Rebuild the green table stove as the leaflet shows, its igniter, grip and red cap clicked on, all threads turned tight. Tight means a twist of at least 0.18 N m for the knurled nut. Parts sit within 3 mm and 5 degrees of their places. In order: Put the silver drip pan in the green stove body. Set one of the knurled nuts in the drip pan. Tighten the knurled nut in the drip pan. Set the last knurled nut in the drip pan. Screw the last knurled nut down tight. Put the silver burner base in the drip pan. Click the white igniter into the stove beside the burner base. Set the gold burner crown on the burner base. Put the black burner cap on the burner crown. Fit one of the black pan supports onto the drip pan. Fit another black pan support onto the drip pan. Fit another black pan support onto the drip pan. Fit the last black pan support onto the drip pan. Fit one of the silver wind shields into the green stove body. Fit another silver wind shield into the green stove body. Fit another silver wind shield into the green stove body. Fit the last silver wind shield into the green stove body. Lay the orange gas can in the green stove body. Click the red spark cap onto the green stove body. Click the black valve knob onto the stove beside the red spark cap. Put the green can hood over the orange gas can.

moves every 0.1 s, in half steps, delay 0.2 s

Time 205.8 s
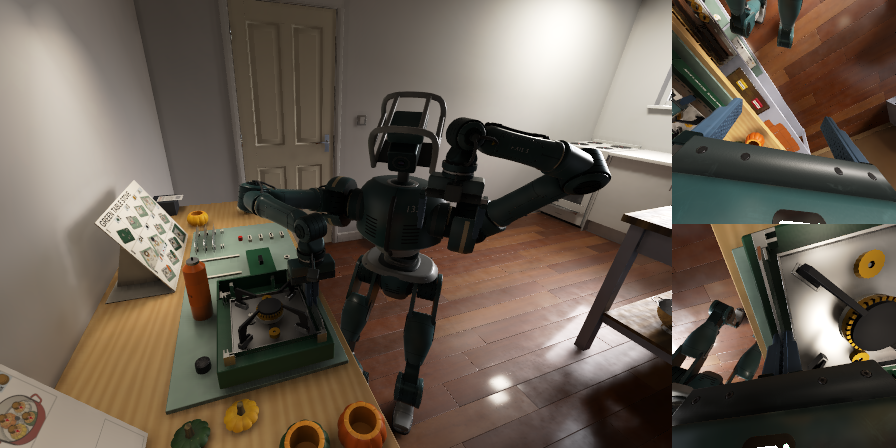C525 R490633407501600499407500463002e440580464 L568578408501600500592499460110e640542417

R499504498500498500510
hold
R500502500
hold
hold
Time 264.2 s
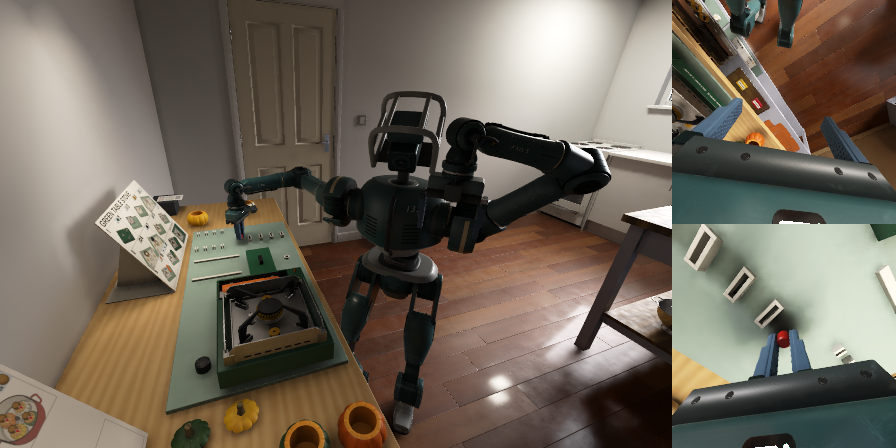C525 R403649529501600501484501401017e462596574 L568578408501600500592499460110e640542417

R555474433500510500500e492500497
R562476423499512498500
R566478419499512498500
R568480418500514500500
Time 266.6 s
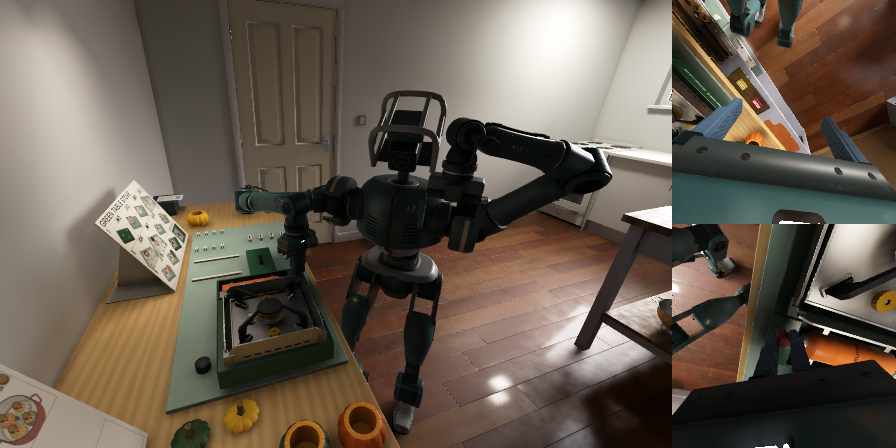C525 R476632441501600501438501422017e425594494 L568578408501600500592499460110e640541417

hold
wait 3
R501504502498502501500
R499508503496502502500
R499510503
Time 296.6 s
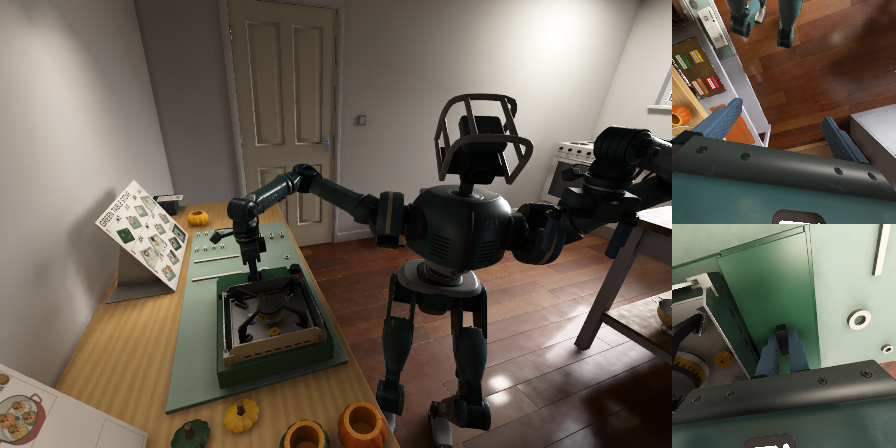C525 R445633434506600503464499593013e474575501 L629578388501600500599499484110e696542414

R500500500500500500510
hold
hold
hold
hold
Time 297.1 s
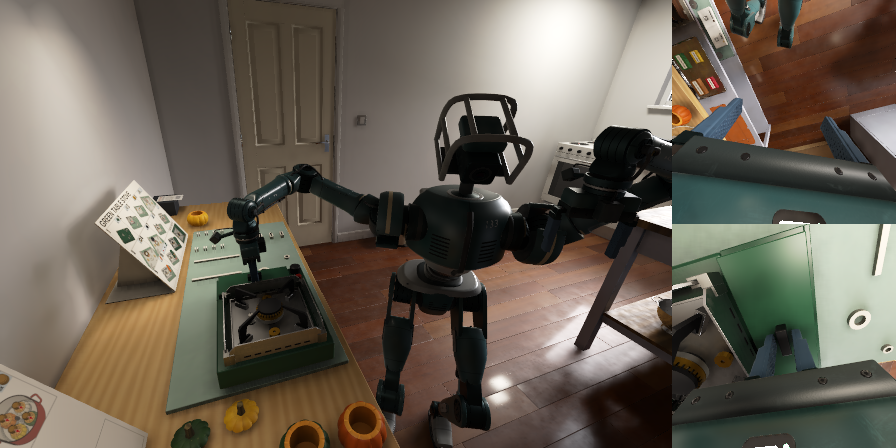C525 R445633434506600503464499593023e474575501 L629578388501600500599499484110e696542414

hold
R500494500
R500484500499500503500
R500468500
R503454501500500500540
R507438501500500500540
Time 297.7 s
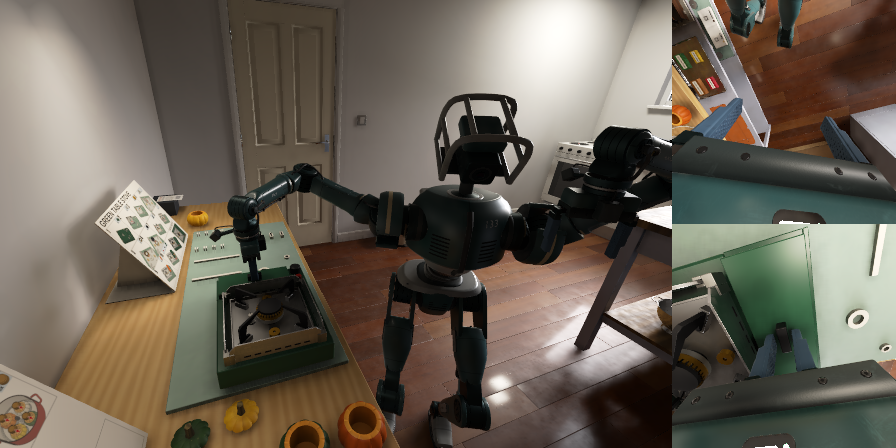C525 R445631434505600502464499593023e474574501 L629578388501600500599499484110e696542414

R512428503500500500540
R522426505500500500534
R527432507e516466506
R527442507e522454505
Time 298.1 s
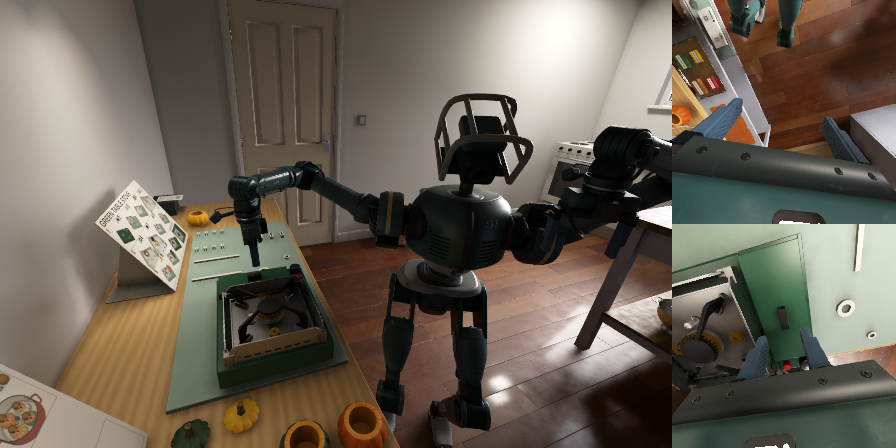C525 R447616434505600502464499593049e475572501 L629578388501600500599499484110e696542414

R525454506e523454503
R517468503e521464502
R512480501e515476500
Re506488499
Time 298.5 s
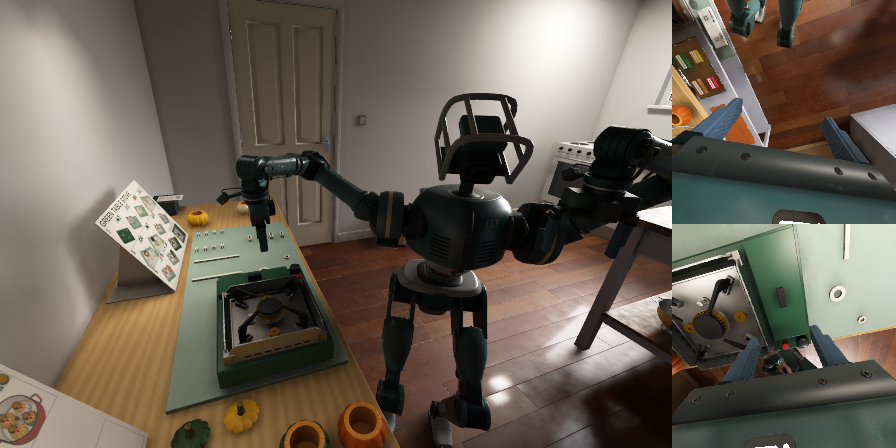C525 R453605436504600503464499593070e479564502 L629578388501600500599499484110e696542414

R502498499
R500500500
hold
hold
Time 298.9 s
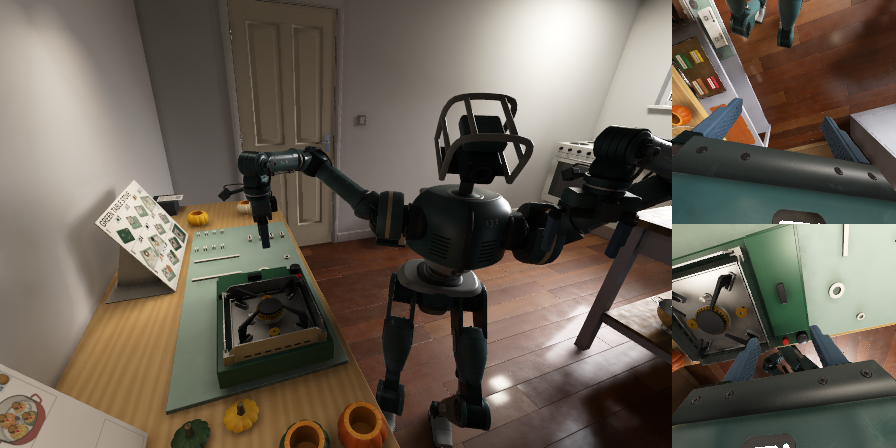C525 R454603436505600503464499593070e481560503 L629578388501600500599499484110e696542414

hold
hold
hold
hold
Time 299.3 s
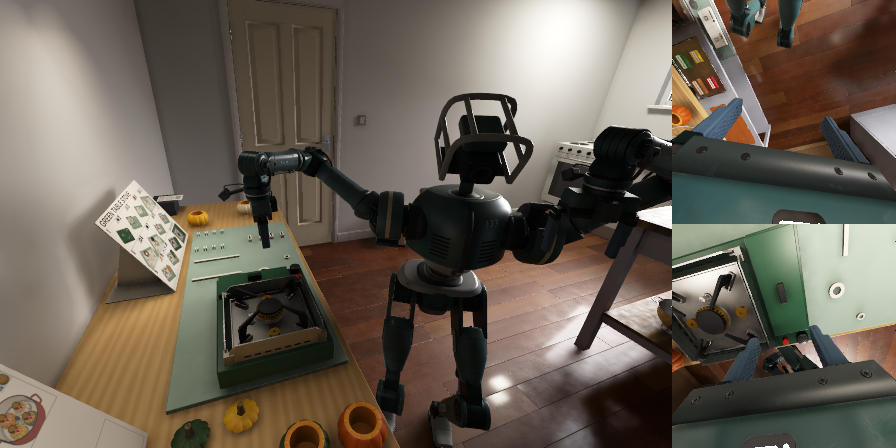C525 R454603436505600503464499593070e481560503 L629578388501600500599499484110e696542414

hold
hold
hold
hold
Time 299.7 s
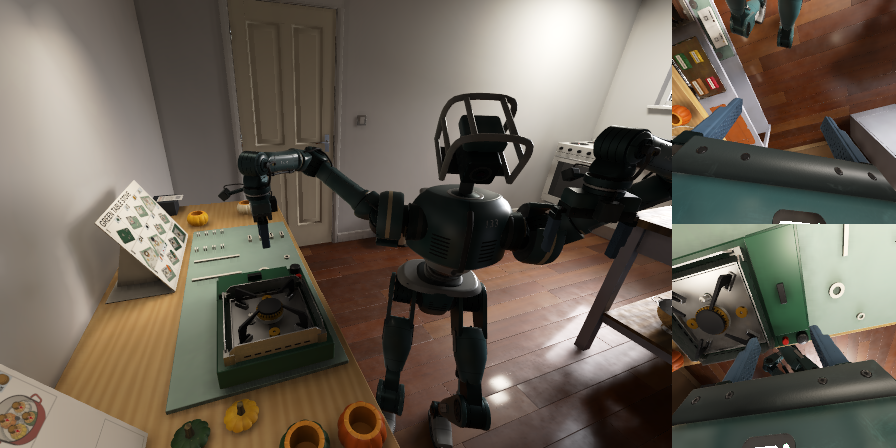C525 R454603436505600503464499593070e481561503 L629578388501600500599499484110e696542414

done
